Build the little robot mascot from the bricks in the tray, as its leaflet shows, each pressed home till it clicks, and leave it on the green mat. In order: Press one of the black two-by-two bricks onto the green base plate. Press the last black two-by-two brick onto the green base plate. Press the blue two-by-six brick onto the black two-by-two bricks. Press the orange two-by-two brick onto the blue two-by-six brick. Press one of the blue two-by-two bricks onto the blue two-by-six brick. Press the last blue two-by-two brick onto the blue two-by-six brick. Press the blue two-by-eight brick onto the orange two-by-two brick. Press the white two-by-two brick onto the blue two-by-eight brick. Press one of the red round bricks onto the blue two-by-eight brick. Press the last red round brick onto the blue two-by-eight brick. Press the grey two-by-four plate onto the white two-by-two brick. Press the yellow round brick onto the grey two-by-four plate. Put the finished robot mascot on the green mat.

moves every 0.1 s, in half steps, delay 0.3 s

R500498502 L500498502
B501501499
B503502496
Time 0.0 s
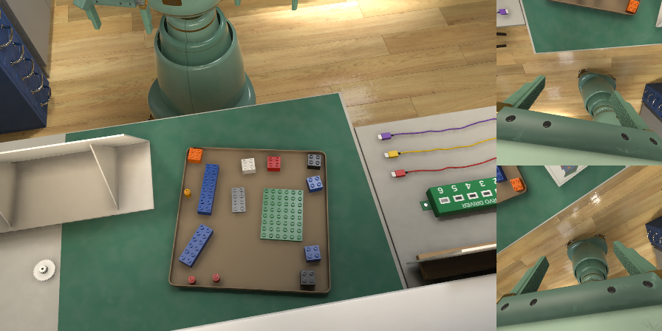C561 R428682440500600499401500514110e364628474 L510669439501600500401501514110e563635482

R500500500 B506504492
B509507488
B512509484
B514510481
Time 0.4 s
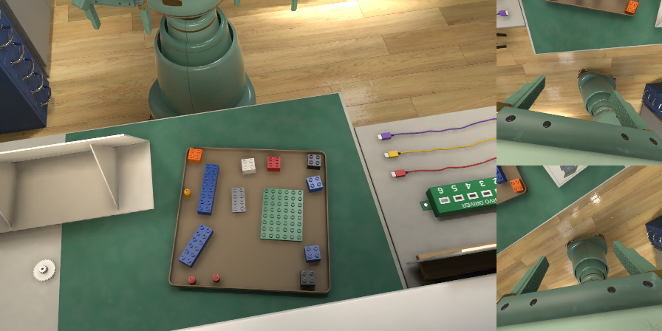C561 R427682439500600499401500515110e364628473 L509668437501600500401501515110e563635479

L500500500 B516512478
B519514475
B521515472
B523516470
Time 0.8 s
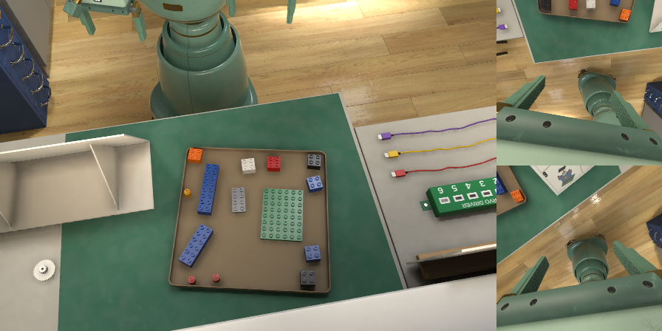C561 R424682434500600499402500520110e363628471 L505669427501600500402501521110e562635466

B524517469
B525517467
B525517467
B525518467
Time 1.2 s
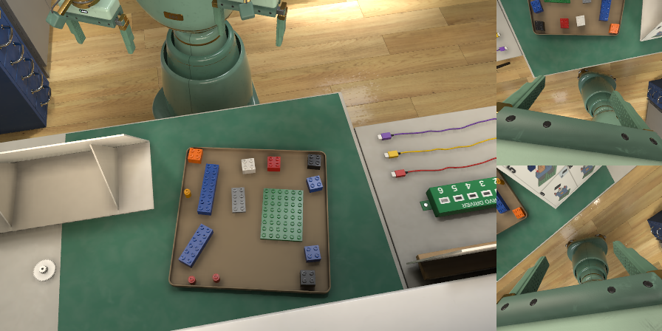C561 R419682425500600499404500529110e361628468 L499669412501600500404501530110e558635445

B525518467
B524517468
B523516470
B521516472
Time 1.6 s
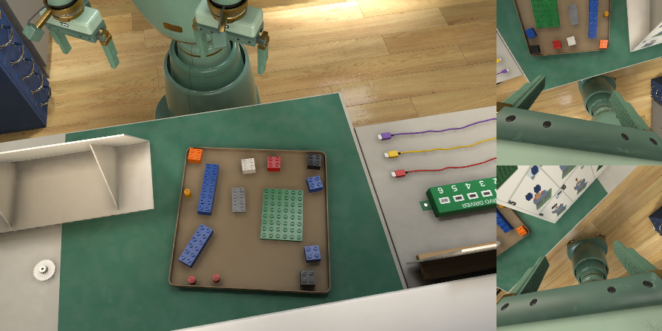C561 R411682417500600499408500538110e358628465 L490669395501600500408501539110e552635423

B520514474
B518512477
B515511480
B512510483
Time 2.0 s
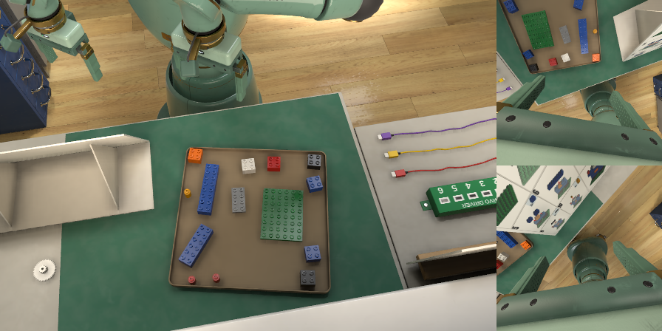C561 R405682410500600499411500546110e355628463 L481669381501600500412500547110e545635404

B510507487
B507505491
B504503495
hold
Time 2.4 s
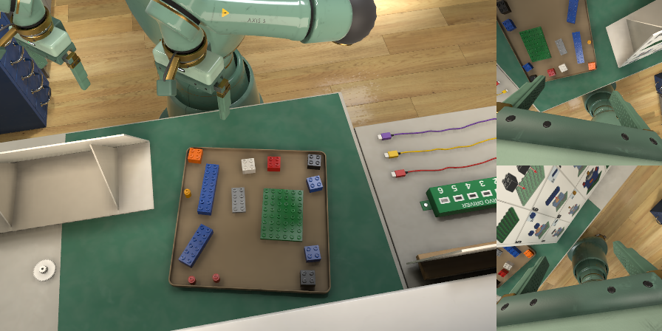C561 R400682406500600499414500551110e354628462 L475669374501600500414500551110e540635393

hold
hold
hold
hold
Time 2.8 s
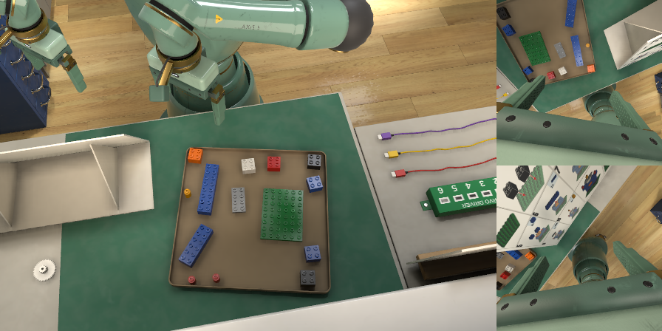C561 R399682405500600499414500552110e354628461 L474669372501600500415501552110e540635391

R500510500e500506498 L500510500e500502502
R500528500e497518495 L500526498e500514500
R498542498502500500500e492532491 L500540498e501530496
R498544498e490534492 L500544498e504532497
R500538502e490532492 L500540502e502528500
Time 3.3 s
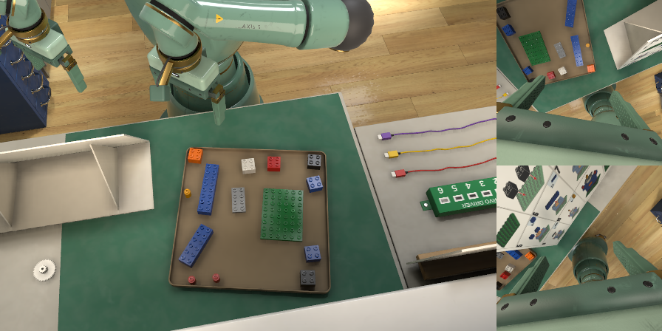C561 R399684405500600499414500552110e353630461 L474670372501600500415501552110e540636391

R503524504498500500500e491526496 L501524504e502522502
R503506504 L503506504e503508504
L503498504
hold
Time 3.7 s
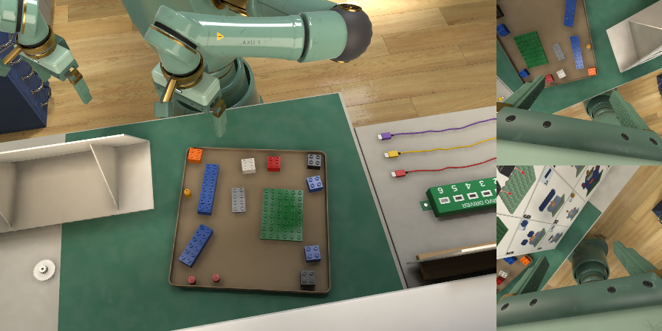C561 R399693405500600500414500552110e351637459 L474680372501600500415501552110e541643391

hold
hold
L517512503500500500460
R500498502 L540524508500498500460
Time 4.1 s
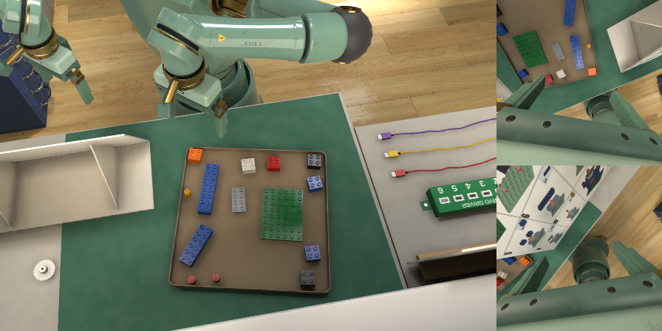C561 R399693405500600499414500552110e351637459 L474680373501600500415500552110e541643391

L565540511500492500460
L582552514500486500460
L591560515500484500500
L593560514500482500500
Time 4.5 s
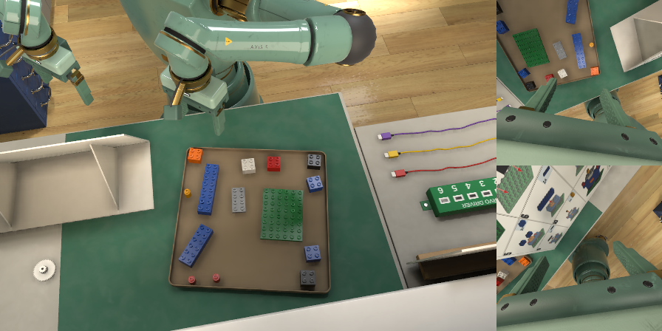C561 R399693405500600500414500552110e351637459 L479684373501600500414500551070e548649394

L591560517500482500500
Re500500502 L591562517500482498500e553586569
Re500500502 L593562514502482498500e549564584
L595560514502482498500e545546593
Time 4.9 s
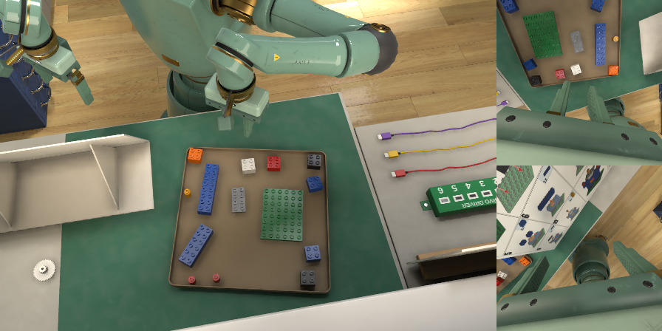C561 R399693405500600500414500552110e351637459 L499697377499600500408499540030e563670405

L593560514500482498500e538538598
L591562515498482498500e531530602
L586566513498482498500e521526596
L577570509500484498500e510538580
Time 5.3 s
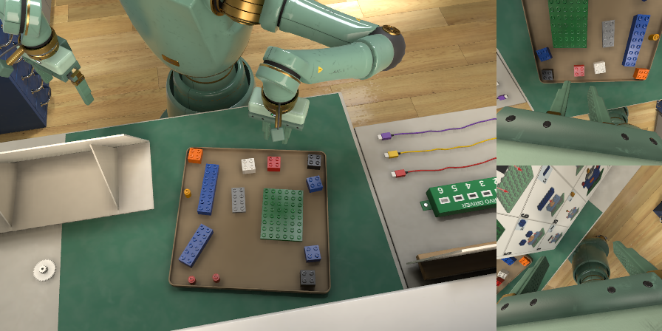C561 R399694405500600500414500552110e351637459 L519710380500600500404499527030e572682425

L556572505
L533568504500496500500
L515552503e493538524
L504536501e492530510
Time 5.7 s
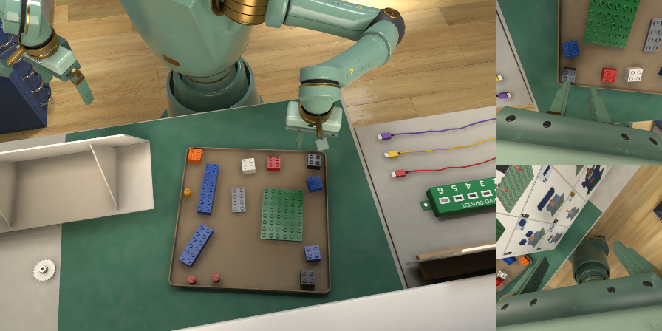C561 R399694405500600500414500552110e351637459 L536725383500600500401500516030e575690442

L500518500
hold
L500498500
hold
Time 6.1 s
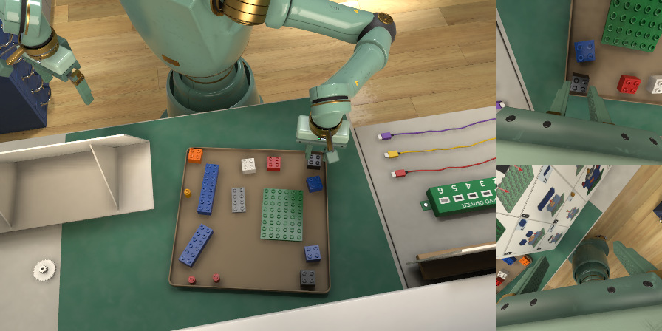C561 R399693405500600500414500552110e351637459 L539736384500600501401500515030e573696445

hold
hold
L499508506500498500500
L498518511498496500500
L498520509498496500500
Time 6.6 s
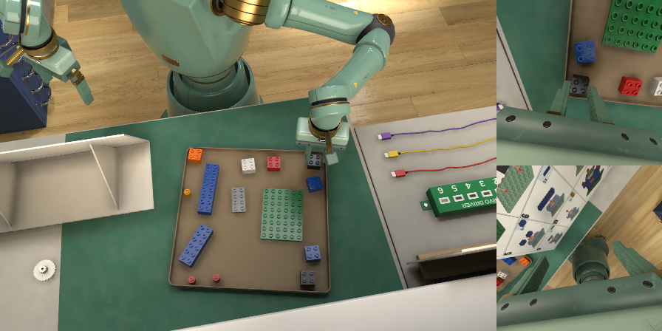C561 R399694405500600500414500552110e351637459 L539736383500600500401500515030e573696445

L499516504
L500510502
hold
hold
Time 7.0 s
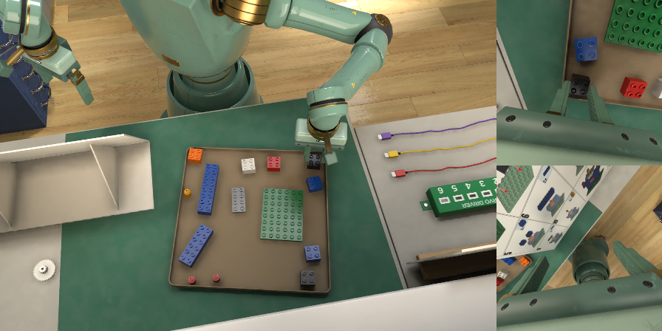C561 R399693405500600500414500552110e351637459 L539740385500600500401500512030e573699447

L500500500500500500470
Le498506498
hold
hold
hold
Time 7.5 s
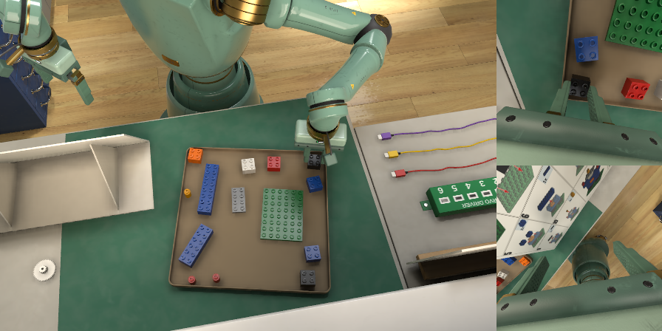C561 R399693405500600500414500552110e351637459 L539740385500600500401500512024e572699447

hold
L500486502
L498472500
L489460488e509468474
L476458472e506464450
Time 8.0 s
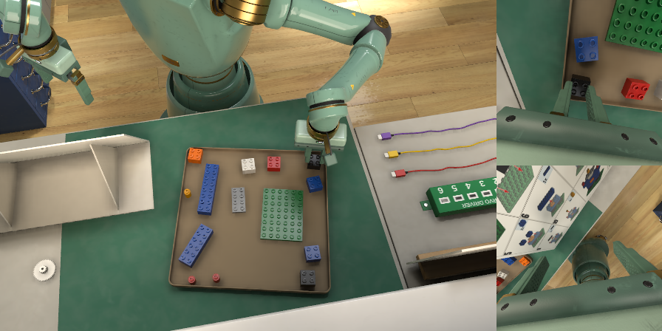C561 R399694405500600500414500552110e351637459 L539740385500600500401500512024e572699447

L459476449502498500500e499466423
L446494431e489468404
L440502426500498500500e483466405
L441504428e476464411
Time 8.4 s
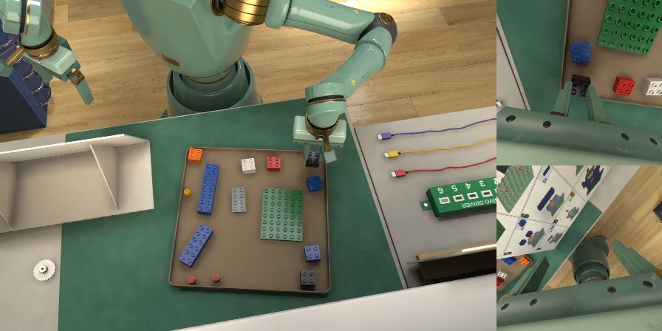C561 R399693405500600500414500552110e351637459 L535732381500600500401500512024e574691437

L451504436496498501500e477458427
L459508449e478460443
L476518470e487472468
L491522487
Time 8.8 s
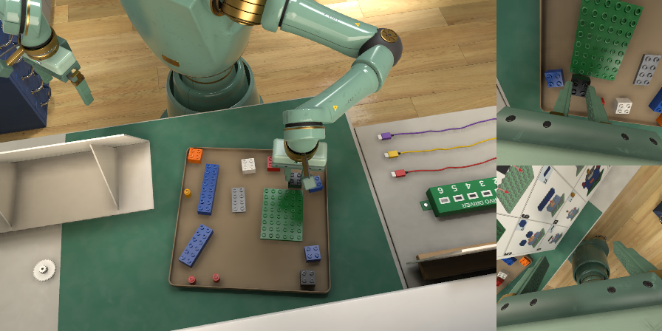C561 R399693405500600500414500552110e351637459 L523733365501600501401501510024e569682417

L497514496
L500504500
hold
hold
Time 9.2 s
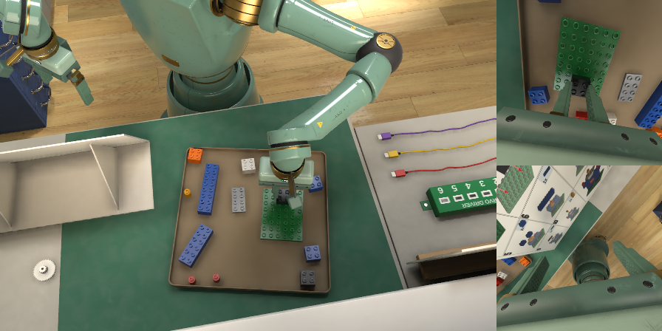C561 R399694405500600500414500551110e351637459 L518737359501600500400501510024e567678412

L502498502500498500500
hold
L502500502
L500502502
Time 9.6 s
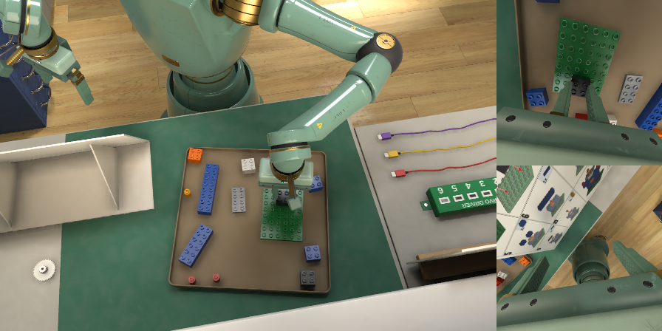C561 R399693405500600500414500552110e351637459 L519737359500600500400500509024e567679412

L500504500
L500504500
L500504500
L500504502
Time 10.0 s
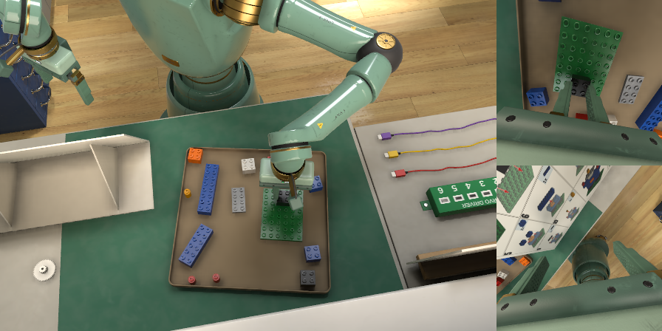C561 R399694405500600500414500552110e351637459 L519737359500600500400500509024e567679412

L500512502
L500520502
L500518502
hold
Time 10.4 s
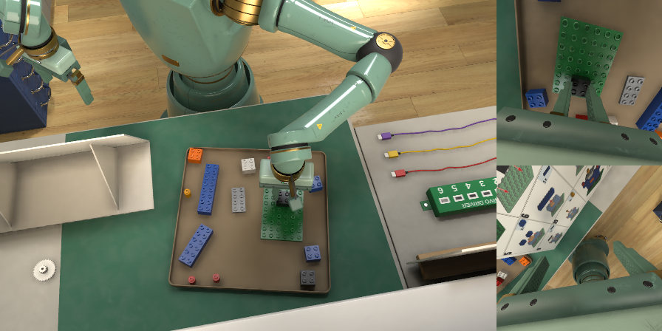C561 R399693405500600499414500552110e351637459 L519738359501600499400501509024e567679412

hold
L500508502
L500500502
L500498502
L500498502500500502515
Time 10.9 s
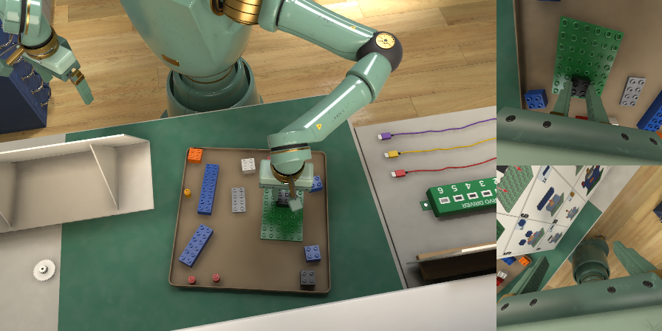C561 R399694405500600500414500552110e351637459 L519739359501600499400501509024e567678412

L500498502500500502505
hold
hold
hold
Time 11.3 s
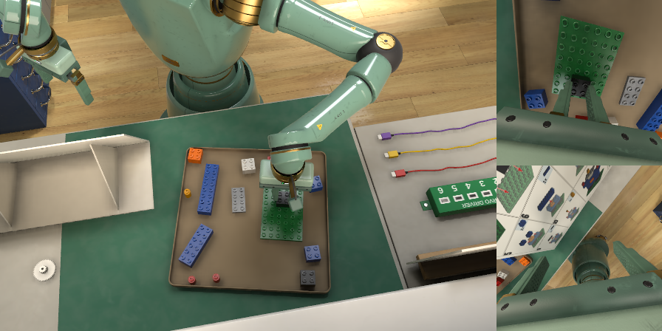C561 R399693405500600500414500552110e351637459 L519739359500600499400500509024e567679413

hold
L500498500
L500490500
L502482498
L506482478
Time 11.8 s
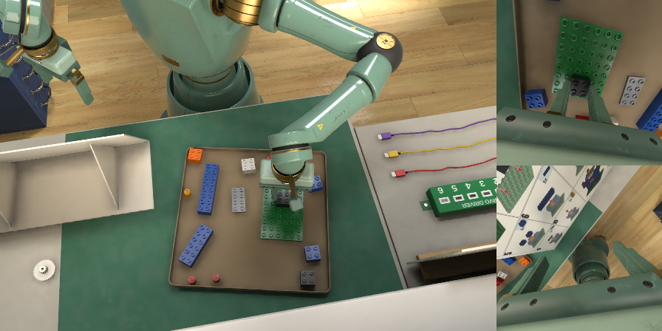C561 R399693405500600500414500552110e351637459 L519739359500600500400500509029e567679412

L511484453500498498500
L516490425
L518494409500498500500
L521496402500496500500
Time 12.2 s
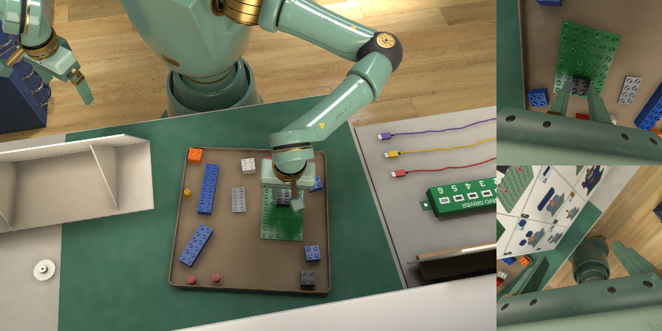C561 R399693405500600500414500552110e351637459 L520735356500600500400500509029e566677410

L523494400
L523496400498498498500
L520498406498498498500
L519498419
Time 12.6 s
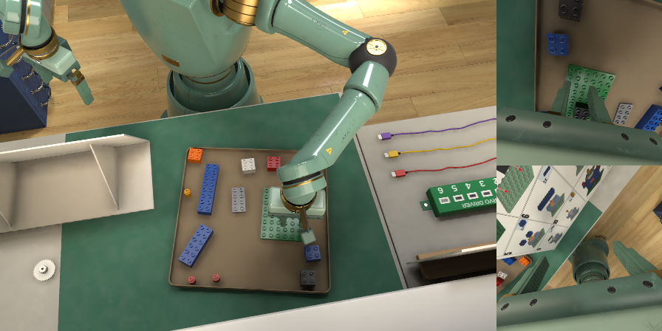C561 R399693405500600499414500552110e351637459 L524734336500600501400500506029e556669397

L515500432496498501500
L509510455
L506518480
L503512493
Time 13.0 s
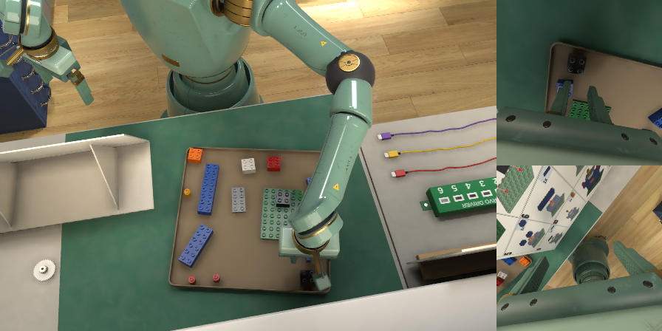C561 R399694405500600500414500552110e351637459 L528734317500600501400500505029e542667385

hold
L500500500
hold
L500500502
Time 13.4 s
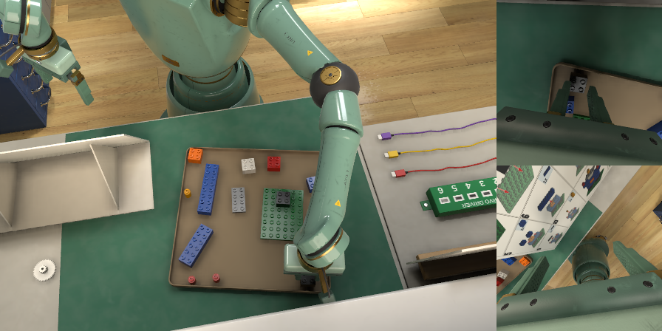C561 R399693405500600500414500552110e351637459 L529737313500600500400500505029e539668383

L503506504500498500500
L505514505500496500500
L505516505
L503514504
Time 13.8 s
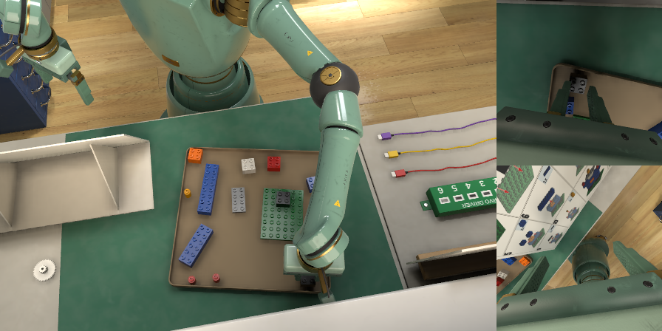C561 R399694405500600500414500552110e351637459 L529737313500600500400500504029e539668383

L500508502
hold
L500500500500500500470
hold
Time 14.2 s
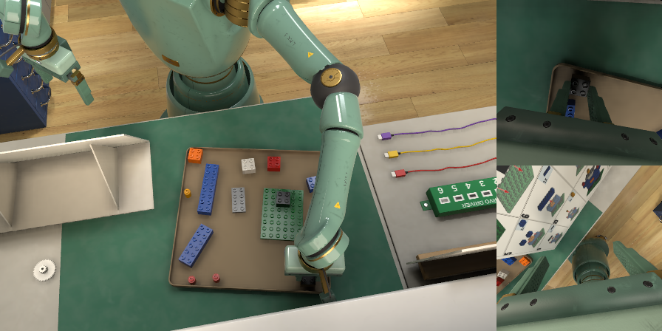C561 R399693405500600500414500552110e351637459 L530740313500600500400500503030e540669383

hold
hold
hold
hold
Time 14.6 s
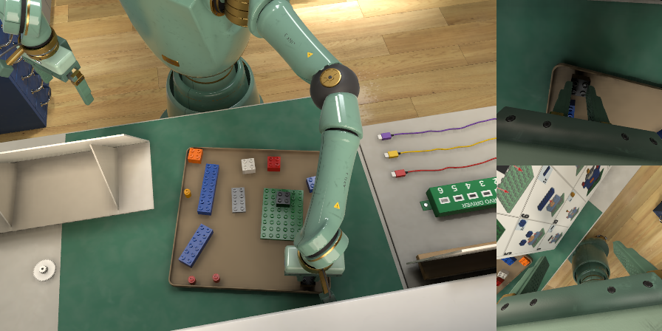C561 R399694405500600500414500552110e351637459 L530740313500600500400500503024e539669383

L500486502
L499472504
L495458515
L486450533
L476462562502504500500
L468478584502506500500
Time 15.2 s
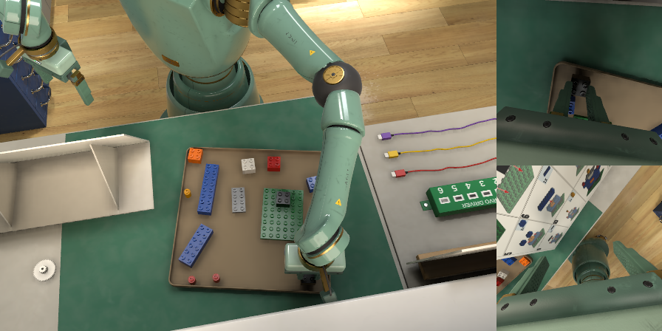C561 R399694405500600500414500552110e351637459 L529735314500600500400500503024e542668385

L465488591502506500500
L465490589
L469496578504504501500
L476500562
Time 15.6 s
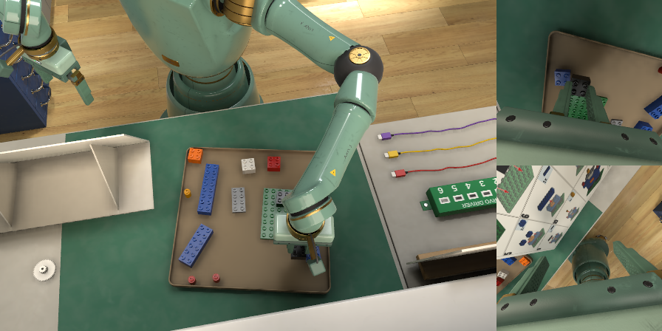C561 R399694405500600500414500552110e351637459 L523729330501600499400501506024e554668395

L485512538
L493520518
L498516509
hold
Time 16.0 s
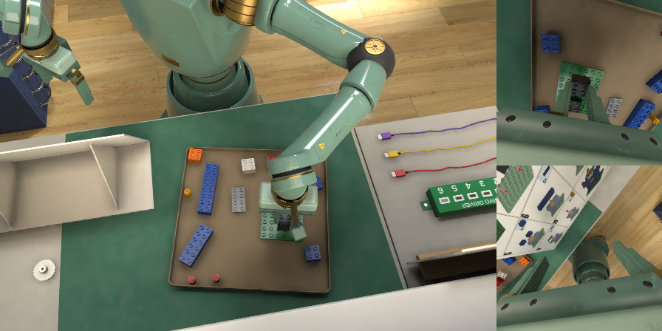C561 R399693405500600500414500552110e351637459 L518730342500600500400500508024e560671401

L500498502
hold
hold
hold
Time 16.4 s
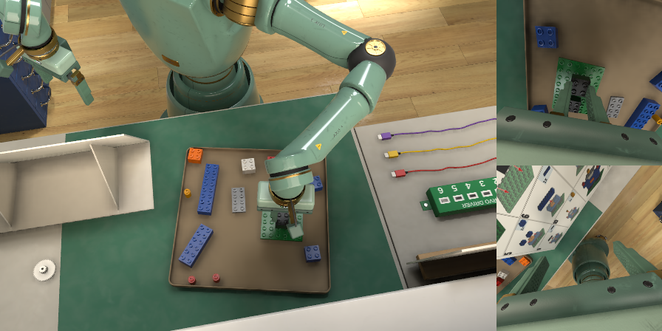C561 R399693405500600500414500552110e351637459 L517732343500600501400500508024e560671401

L500504502
L500512502500502500500
L500518502
L502520500
L502518500
L500512502
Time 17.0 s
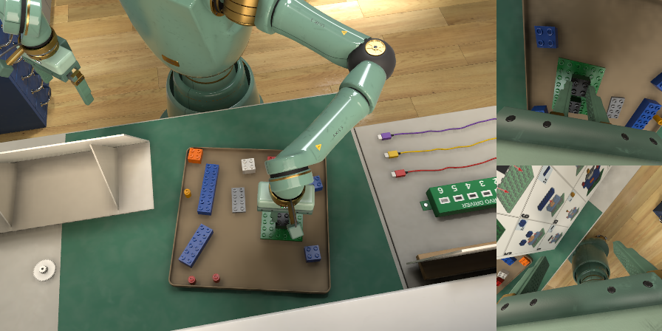C561 R399694405500600500414500552110e351637459 L517734343500600501400500509024e560671401

L500506502
L500504502
L500504500
L500506500
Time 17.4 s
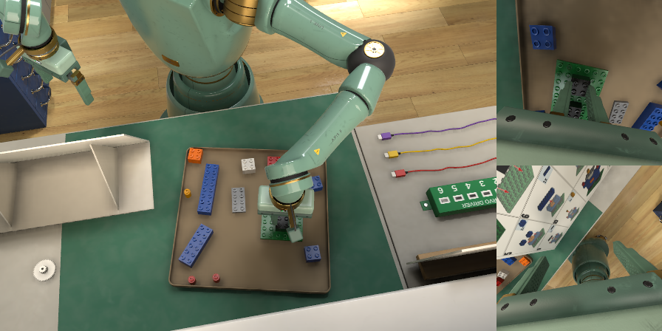C561 R399694405500600500414500552110e351637459 L518737343500600501400500509024e560672401

L500512500
L500518502
L500518502
hold
